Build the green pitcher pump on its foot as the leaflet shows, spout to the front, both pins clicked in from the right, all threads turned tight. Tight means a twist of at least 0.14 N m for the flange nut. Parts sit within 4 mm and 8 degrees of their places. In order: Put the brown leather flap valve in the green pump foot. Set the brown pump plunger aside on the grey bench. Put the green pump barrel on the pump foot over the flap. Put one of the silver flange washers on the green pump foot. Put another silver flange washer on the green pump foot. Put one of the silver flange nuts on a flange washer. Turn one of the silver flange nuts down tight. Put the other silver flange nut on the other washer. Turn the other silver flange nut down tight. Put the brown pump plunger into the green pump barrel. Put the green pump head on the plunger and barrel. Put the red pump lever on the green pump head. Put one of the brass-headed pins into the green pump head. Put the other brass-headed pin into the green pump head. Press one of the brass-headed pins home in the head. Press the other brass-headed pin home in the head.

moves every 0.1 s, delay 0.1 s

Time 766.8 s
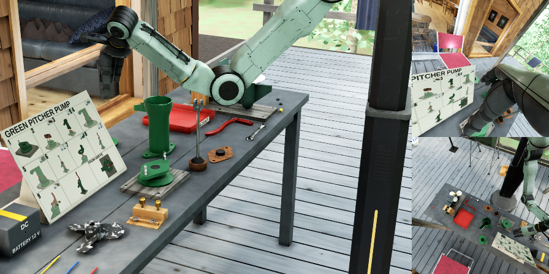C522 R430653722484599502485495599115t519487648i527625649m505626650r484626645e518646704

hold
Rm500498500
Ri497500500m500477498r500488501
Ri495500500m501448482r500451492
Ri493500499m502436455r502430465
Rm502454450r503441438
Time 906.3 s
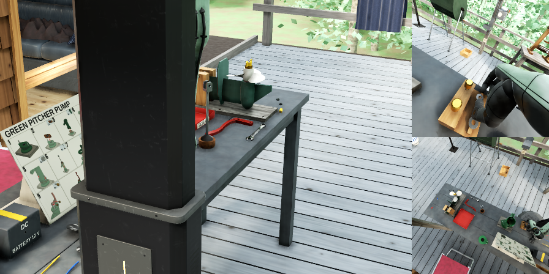C522 R467741673508597523595500468009t522536628i524576629m508552586r487548576e484650608

R500500500t500502500i500498500m500500497r500501497
Rt500502500i500498500m500500497r500501497
Rm500501497
Rt500502500i500498500r500501498
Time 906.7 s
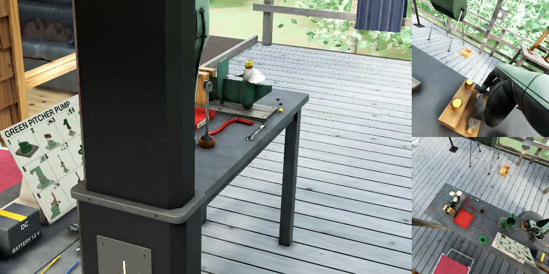C522 R467741673508597523595500468005t523538628i524573630m508552581r487550572e484650608

hold
Rm500500499
Rm500500501r500500501
hold
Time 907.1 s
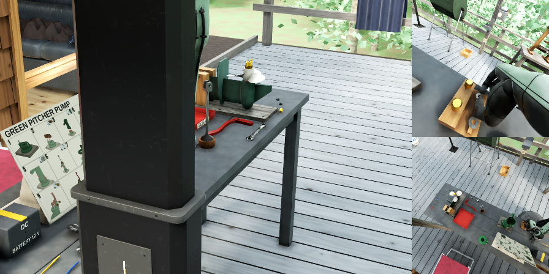C522 R467741673508597523595500468004t523539628i524573630m508553581r487550571e484650608

Rm500500502r500499502
Ri500498500
Rt500501500
hold
Rt500502499
R500495500
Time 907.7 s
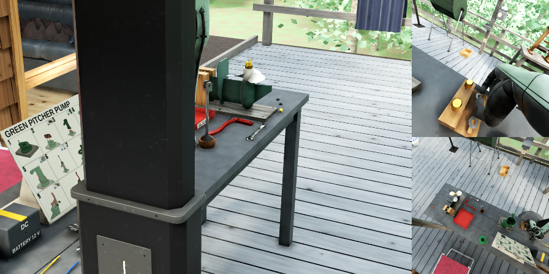C522 R467741673508597523595500468004t523539628i524572631m508553582r487550573e484650608

R500487500
R500477500
R500468501500498500500
R497467511501496499500
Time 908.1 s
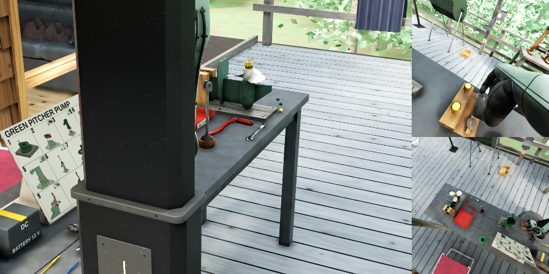C522 R467735673508597523595500468004t523539628i524572631m508553582r487550573e485651606

R492471525502493499500i501497499
R488477537502492499500t500503499i501497498r500500499
R487482543502492498500i501496498m500500499
R488485544501493498500t500504499m500500498r500501498
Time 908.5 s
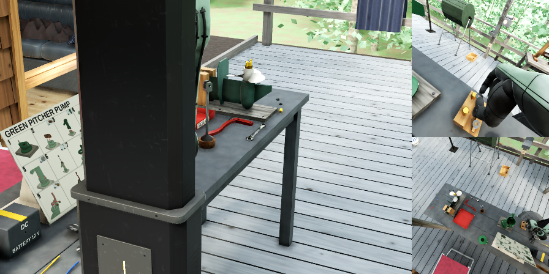C522 R464722683506596526597500477004t523539628i524572631m508553582r487550573e484650607

R489487544500494500500m500500497r500501498
R490488545500494500500r500501498
R491489546500494500500
R493490544500495501500
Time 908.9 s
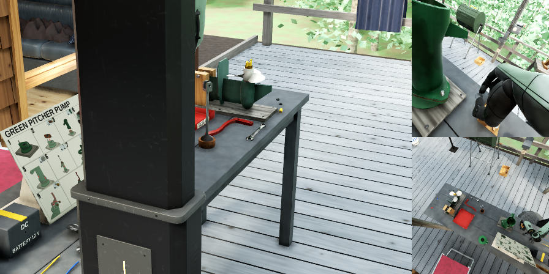C522 R458715705504596526599499488004t522539629i524572630m508553579r487551570e473646624

R494490541499496501500
R497495534499496501500
R500503525
R501510514500498500500
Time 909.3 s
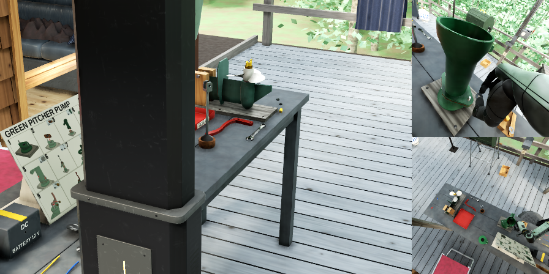C522 R455713721502597524600500494004t522539629i524572630m508553579r487551570e469642633

R500515505
R500513499
R500505499
Rt500503499i500497499
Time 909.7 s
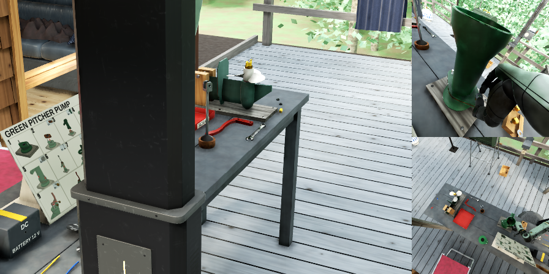C522 R456718725502597524600500495004t522539629i524572630m508553579r487551570e467640638

Rt500502499i500498499m500500501r500500501
Rm500500502r500499502
hold
Rm500500502r500499502
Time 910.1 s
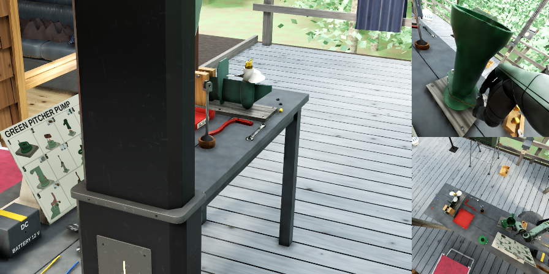C522 R456718725501597524600500496004t522539629i524572631m508553580r487550571e467640637

hold
hold
R501502500500500499500
R502505500501500497500
R502505500501500496500
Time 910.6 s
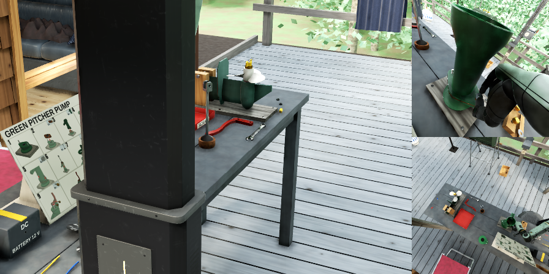C522 R456718725502597524600499495004t522539629i524572630m508553581r487550572e467640638

R502504500500500497500
hold
hold
hold
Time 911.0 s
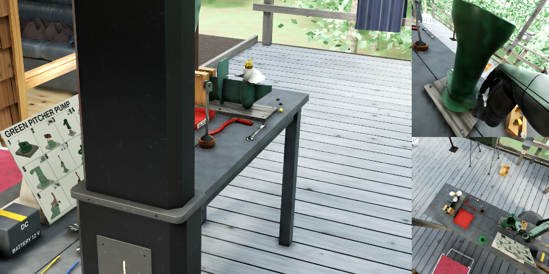C522 R457720725506597525600495495004t522539629i524572630m508553581r487550572e466639639

hold
hold
hold
R500504499500499500500
R501508499499499501500
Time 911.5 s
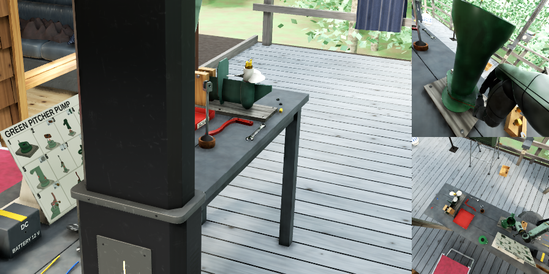C522 R457720725506597525600495495004t522539629i524572630m508553581r487550572e466639639

R501509500499499501500
R500509500
R500506500
hold
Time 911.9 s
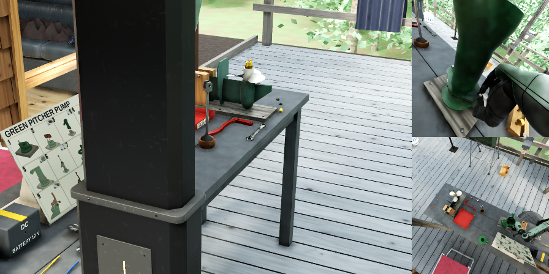C522 R457724724505597524600496497004t522539629i524572630m508553581r487550572e466639640

hold
hold
Rt500501500i500499500
Rt500499500i500501500
hold
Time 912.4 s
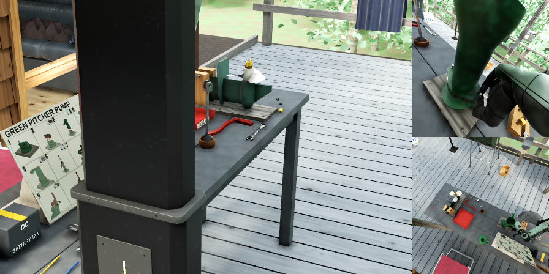C522 R457724724505597524600496497004t522539629i524572630m508553581r487550573e466639640

Rt500498500i500502500
Rt500496500i499505500m500500503r500499503
Rt500494501i499507500m500500506r500499505
Rt500495500m500500506r500499505
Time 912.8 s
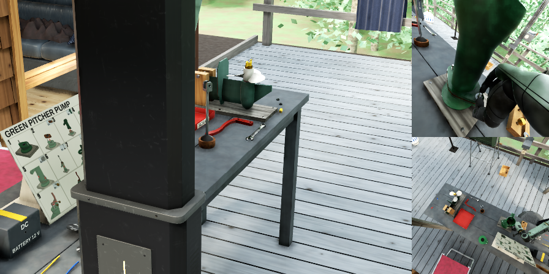C522 R457724724505597524600496497007t522537629i524574630m508553582r487549573e466639640

Rm500500504r500500504
Rm500500502
Rm500500502
Rr500500501
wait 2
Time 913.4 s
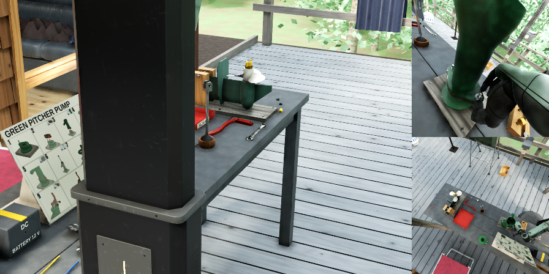C522 R457724724505597524600496497015t522532629i523580630m508553590r487548580e466639640

R500485500
R500472497
R498481482501502501500
R497497464501505502500
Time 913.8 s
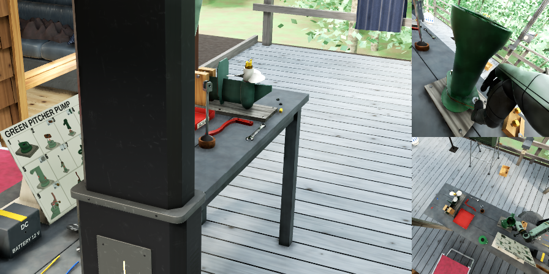C522 R457717723504597524600496496015t522532629i523580630m508553590r487548580e467641637

R496508453501507502500
R496513449501508502500
R497513448500508503500
R497512448498509503500
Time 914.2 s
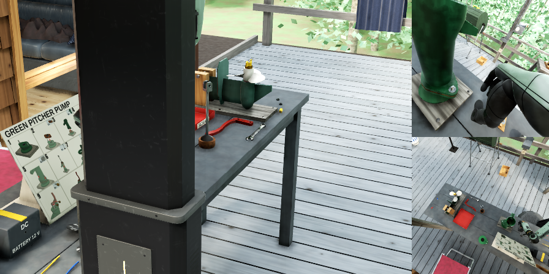C522 R455720703504597526599500486015t522532629i523580630m508553590r487548580e473646624

R497512450497510501500
R498511454496509501500
R498509461495508500500
R497510469495507500500
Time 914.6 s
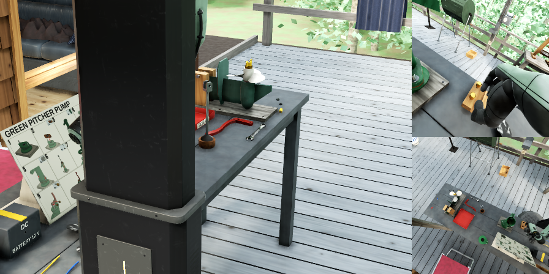C522 R454725679505598521596501471015t522532629i523580630m508553590r487548580e478649612

R498514484497505500500
R500517497
R501512501
hold
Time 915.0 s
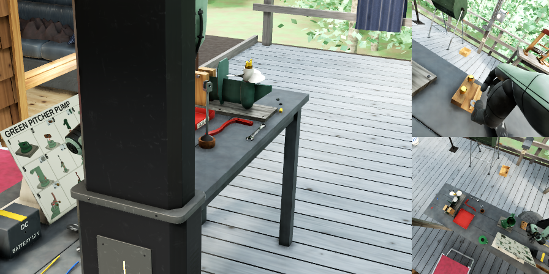C522 R454731676507598519594500467015t522532629i523580630m508553590r487548580e477649613

hold
hold
hold
hold
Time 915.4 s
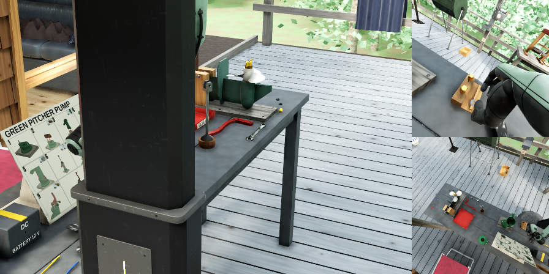C522 R454731675506598518594500467015t522532629i523580630m508553590r487548580e477649613

hold
R498508500
R497516501499500500500
R498517502
R500515502500501500500
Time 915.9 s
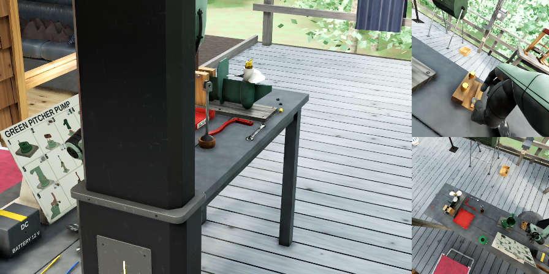C522 R453735676506598518594500467015t522532629i523580630m508553590r487548580e475648615

R501512501
R500508501
R501504501
hold
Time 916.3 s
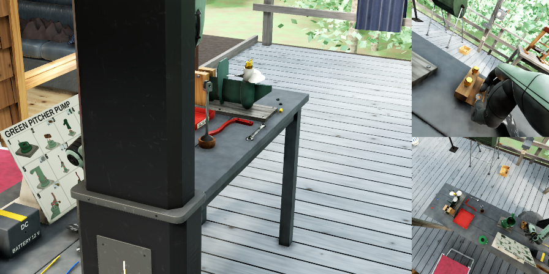C522 R453741676507598518594500466015t522532629i523580630m508553590r487548580e473648618

R500500500
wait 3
R500501500
hold
hold
